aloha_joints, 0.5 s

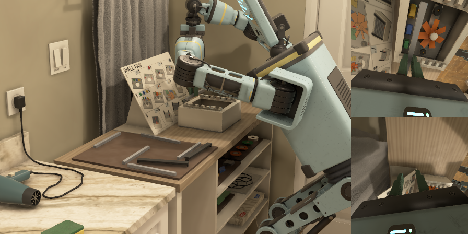R joints 156 29 -102 59 -68 107 -77, 611 -265 265, 1 0 -100, -96 -29 -1, 32. L joints 137 16 -85 92 104 -98 -17, 489 26 140, -1 0 -100, -100 8 1, 11. Torso joints 303. Base. Camera -333 2147 706, 38 -88 -28, -92 -39 0
[2.399, 0.285, -1.479, 1.614, 1.822, -1.717, -0.289, 0.10, 2.714, 0.503, -1.784, 1.024, -1.192, 1.864, -1.345, 0.30, 0.303, 0.000, 0.000, 0.000]

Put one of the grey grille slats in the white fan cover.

[2.379, 0.164, -1.519, 1.507, 1.791, -1.666, -0.289, 0.00, 2.715, 0.504, -1.784, 1.025, -1.192, 1.864, -1.344, 0.30, 0.303, 0.000, 0.000, 0.000]
